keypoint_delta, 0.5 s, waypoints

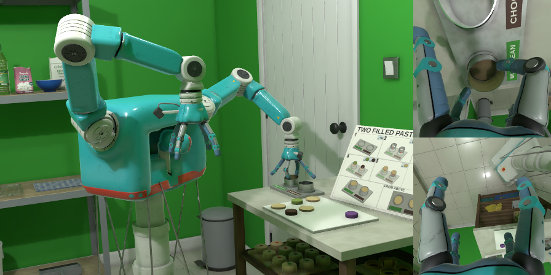R -45 228 1327, 0 100 0, 54 0 84, 126, tips 0 -73 123, 72 0 123, 0 72 123, -72 0 123. L 329 483 2059, 0 100 0, -54 0 -84, 61, tips 0 36 115, 93 0 112, 0 -38 118, -91 0 113. Base. Camera 531, -1 14 99, 100 5 0

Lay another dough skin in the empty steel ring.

R500501499500499501500499501 L502486479501501501501500501t500501503i503500497m500500500r496500496 B500500500
